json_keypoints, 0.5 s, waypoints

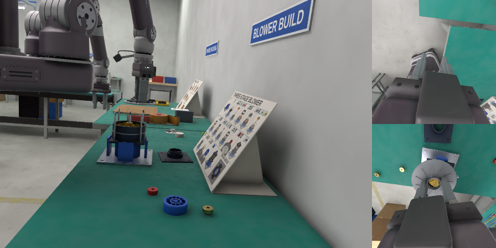R 341 -24 218, 0 0 -100, -13 -99 1, 38. L 354 481 107, 0 0 -100, 83 -55 0, 38. Base. Camera -97 -951 326, 56 81 -18, 83 -56 9
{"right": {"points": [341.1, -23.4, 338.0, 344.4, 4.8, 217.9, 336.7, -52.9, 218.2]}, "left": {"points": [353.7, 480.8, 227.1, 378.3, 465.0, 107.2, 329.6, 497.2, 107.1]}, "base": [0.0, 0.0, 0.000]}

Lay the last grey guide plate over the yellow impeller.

{"right": {"points": [341.3, -22.8, 337.3, 343.9, 0.5, 217.1, 337.5, -47.5, 217.4]}, "left": {"points": [354.1, 481.5, 226.7, 378.7, 465.6, 106.8, 330.0, 497.7, 106.7]}, "base": [1.9, 47.7, -0.164]}
